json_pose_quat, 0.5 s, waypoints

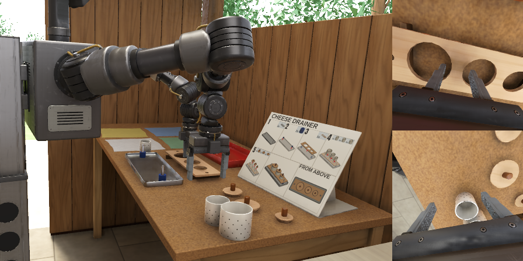R 402 -342 124, 0 1 -100, 99 -17 -1, 96. L 604 122 40, -1 0 -100, -13 -99 0, 50. Base. Camera -161 -1194 458, 51 84 -19, 86 -51 6
{"right": {"position": [0.402, -0.342, 0.124], "rotation": [0.004, -0.764, -0.645, 0.000], "gripper": 0.096}, "left": {"position": [0.604, 0.122, 0.040], "rotation": [0.000, -0.998, 0.066, 0.003], "gripper": 0.050}, "base": [0.000, 0.000, 0.000]}

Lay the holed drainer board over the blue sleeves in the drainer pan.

{"right": {"position": [0.403, -0.406, 0.111], "rotation": [-0.001, -0.764, -0.645, 0.000], "gripper": 0.100}, "left": {"position": [0.604, 0.122, 0.019], "rotation": [0.000, -0.998, 0.066, 0.002]}, "base": [0.000, 0.000, -0.001]}
